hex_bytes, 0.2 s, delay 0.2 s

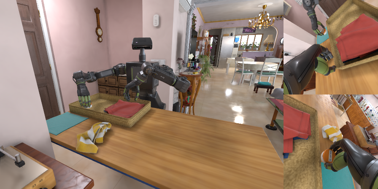R -399 374 946, -1 100 0, 52 0 -85, 46, tips 15 15 124, 21 78 126, 4 76 126, -12 69 121, -28 72 109. L -66 306 866, -1 100 -8, 96 -1 -28, 28, tips 15 -25 124, 21 -69 125, 4 -68 126, -13 -69 122, -27 -71 109. Base. Camera 1295, 0 31 95, 100 1 0

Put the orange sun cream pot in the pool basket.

87E75E7F87FC7FD69BAC0800800800800800800800800800800800800800800800800800800800800800B44800800800800800800800800800800800800800800800800800800
